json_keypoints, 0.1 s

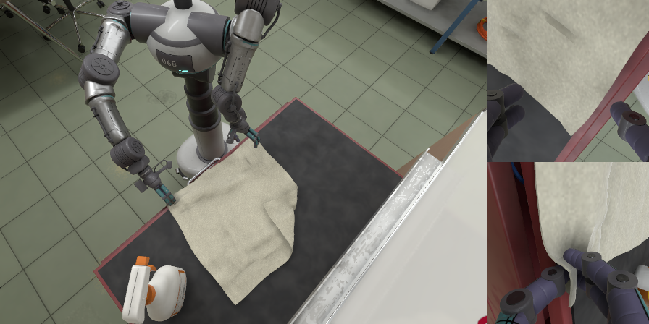R 496 88 914, 40 63 -66, 35 56 75, 0, tips 0 -1 97, 8 3 98, -8 5 98. L 281 259 946, 7 34 -94, -19 -92 -34, 53, tips 0 32 96, 8 -32 96, -8 -32 97. Camera 653 327 1609, -41 -9 -91, -22 98 1
{"right": {"points": [448.1, 11.6, 993.6, 492.8, 82.0, 906.8, 499.9, 93.2, 921.8], "thumb": [0.0, -1.1, 97.1], "index": [7.6, 2.8, 97.6], "middle": [-7.6, 4.8, 98.4]}, "left": {"points": [272.1, 218.4, 1058.4, 274.2, 225.2, 933.2, 287.8, 292.2, 958.3], "thumb": [0.0, 32.3, 96.1], "index": [7.6, -31.9, 96.4], "middle": [-7.6, -31.7, 96.7]}}

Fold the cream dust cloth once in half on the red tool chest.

{"right": {"points": [448.1, 11.5, 993.6, 492.9, 81.9, 906.7, 500.0, 93.0, 921.7], "thumb": [0.0, 15.8, 87.2], "index": [7.6, -10.0, 90.8], "middle": [-7.6, -10.4, 90.9]}, "left": {"points": [255.2, 190.0, 1053.6, 259.8, 207.8, 929.0, 273.4, 274.9, 962.4], "thumb": [0.0, 33.3, 96.1], "index": [7.6, -32.9, 96.4], "middle": [-7.6, -32.7, 96.7]}}
